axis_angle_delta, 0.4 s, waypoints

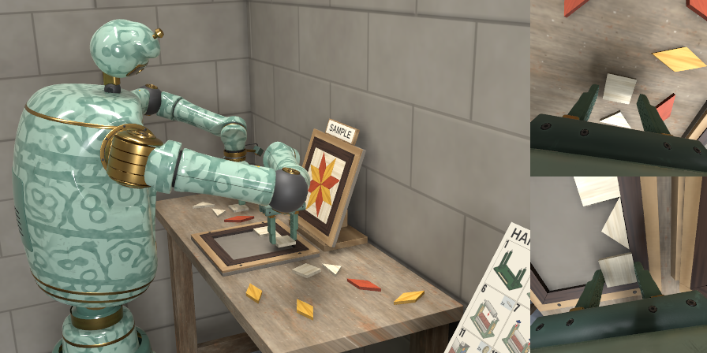R 481 -62 843, 0 0 -100, 100 1 0, 48. L 492 302 838, 1 0 -100, -1 -100 0, 62. Base. Camera -174 -1552 1512, 36 88 -30, 92 -39 -3

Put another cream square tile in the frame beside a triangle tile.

right position: -0.4 0.2 -0.5; rotation: -0.02 0.08 -1.00 0.5; gripper: 3.8
left position: 0.1 0.0 -1.3
base: 0.0 0.0 0.0
